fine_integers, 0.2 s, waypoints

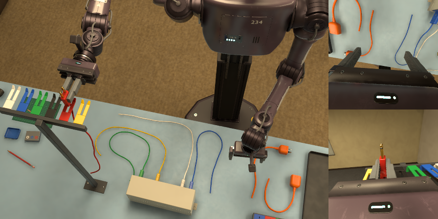R 493 -506 739, 99 -12 9, -12 -99 0, 13. L 439 63 222, 0 0 -100, 0 -100 0, 110. Base. Camera 952 -91 1659, -43 -12 -89, -13 99 -7
49265,-50553,73916,20526,-1319,22541,1272,43885,6323,22179,-31401,2,23,11000,0,0,0

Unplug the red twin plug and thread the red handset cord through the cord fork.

50231,-50754,73428,20740,-1171,22365,0,43897,6296,22171,-31407,1,17,11000,-22,6,-6
